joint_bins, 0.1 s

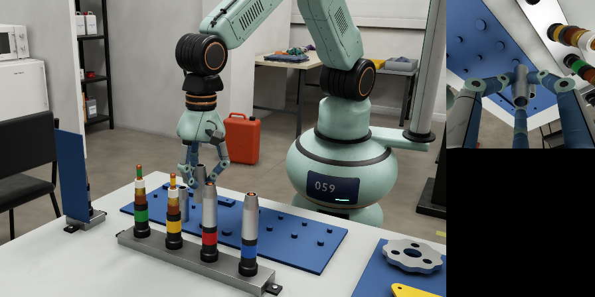R joints 23 31 87 4 55 53, 499 -210 124, 0 0 -100, 22 -98 0, 20, tips 0 -17 146, 16 9 146, -16 10 146. Torso joints 277. Base. Camera 1252 136 469, -88 -35 -32, -37 93 2

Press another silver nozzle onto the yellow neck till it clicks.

127 130 113 127 141 130 10 128 128 128 128 128 128 128 128 128 128 128 128 128
